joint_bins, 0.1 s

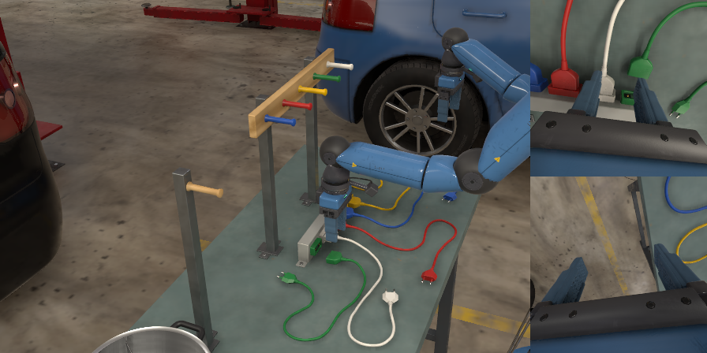R joints 16 21 94 0 -115 -16, 530 -341 159, 0 0 -100, 0 100 0, 94. L joints 6 27 67 0 -94 0, 593 273 67, 0 0 -100, -11 99 0, 46. Torso joints 766. Base. Camera -31 1432 980, 51 -71 -49, -83 -55 -6

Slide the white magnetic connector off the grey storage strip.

128 128 129 128 128 128 255 126 130 120 128 134 130 124 128 128 128 128
